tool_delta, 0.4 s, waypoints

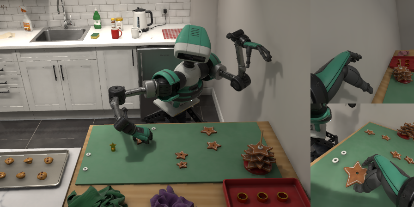R -98 1067 1523, -4 91 42, 100 0 9, 47, tips 16 4 124, 15 90 126, 6 44 74, -10 40 66, -21 39 60. L 516 702 1675, 9 77 -63, -64 53 56, 96, tips 15 12 123, 21 -106 124, 4 -106 125, -12 -107 122, -28 -104 102. Base. Camera 1093, -1 49 87, 100 3 0

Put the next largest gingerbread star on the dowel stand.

R499500502500500500483t499512500i499489500m500500499r500500499l500500500 L500500501500500500500t500500500 B500500500
